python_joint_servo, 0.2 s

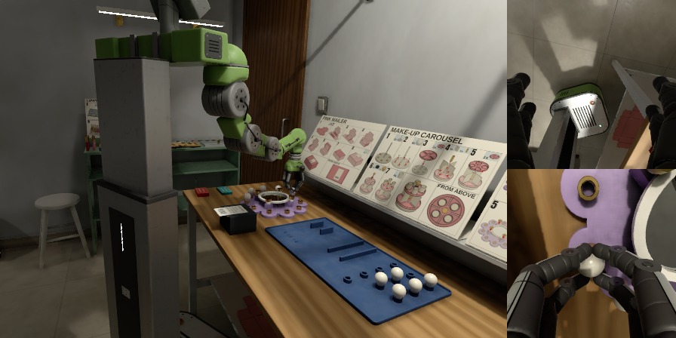R joints -6 38 20 40 139 121 -5, 650 -139 63, 0 0 -100, -86 51 0, 0, tips 20 -6 145, 18 9 147, -18 9 146, -18 -10 148. L joints 63 -17 82 51 113 155 -147, 270 564 151, 0 0 -100, 95 -31 0, 126, tips 18 74 147, 18 -74 147, -18 -74 147, -18 74 147. Torso joints 696. Base. Camera -664 -861 539, 78 57 -25, 60 -80 4
right.servo_j([-0.101, 0.655, 0.354, 0.696, 2.423, 2.106, -0.084])
right.gripper.move(0.000)
right.move_thumb(0.020, -0.006, 0.145)
right.move_index(0.018, 0.009, 0.147)
right.move_middle(-0.018, 0.009, 0.146)
right.move_ring(-0.018, -0.010, 0.148)
left.servo_j([1.096, -0.291, 1.427, 0.884, 1.980, 2.713, -2.573])
left.gripper.move(0.126)
left.move_thumb(0.018, 0.074, 0.147)
left.move_index(0.018, -0.074, 0.147)
left.move_middle(-0.018, -0.074, 0.147)
left.move_ring(-0.018, 0.074, 0.147)
torso.move(0.696)
base.move(0.000, 0.000, 0.000)

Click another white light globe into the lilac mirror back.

right.servo_j([-0.101, 0.666, 0.326, 0.690, 2.443, 2.068, -0.062])
right.move_thumb(0.018, 0.002, 0.141)
right.move_index(0.018, -0.011, 0.136)
right.move_middle(-0.018, -0.009, 0.137)
right.move_ring(-0.018, 0.012, 0.136)
left.servo_j([1.095, -0.289, 1.426, 0.884, 1.980, 2.712, -2.571])
